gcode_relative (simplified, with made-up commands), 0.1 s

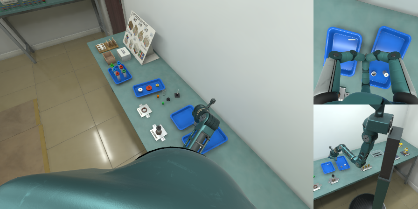R 529 -101 99, 30 -19 -93, -81 -57 -15, 3, tips 0 -11 136, 8 5 137, -8 5 137. Base. Camera 96 24 817, 51 19 -84, 34 -94 0

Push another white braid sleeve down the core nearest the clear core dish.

G91 G1 X-4.9 Y-12.9 Z7.9 A-2.2 B-2.6 C1.9 S0.0
